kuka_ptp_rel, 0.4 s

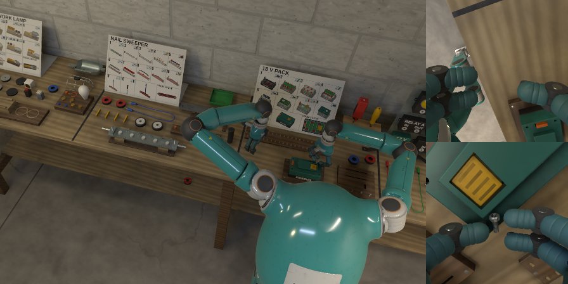R joints 102 41 -68 108 -89 93 -140, 419 -17 72, 0 2 -100, 67 74 1, 12, tips 0 -15 130, 12 14 131, -12 14 131. L joints 135 99 -99 132 -66 87 36, 343 282 173, 0 0 -100, 93 -37 0, 33, tips 0 26 129, 12 -24 131, -12 -24 131. Torso joints 437. Base. Camera -786 299 1485, 64 10 -76, 22 -97 6

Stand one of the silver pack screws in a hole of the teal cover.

R: PTP_REL {A1 -0.18, A2 -0.35, A3 -0.46, A4 -0.18, A5 -0.35, A6 0.04, A7 0.22}
R: GRIP(12.2)
L: GRIP(33.7)
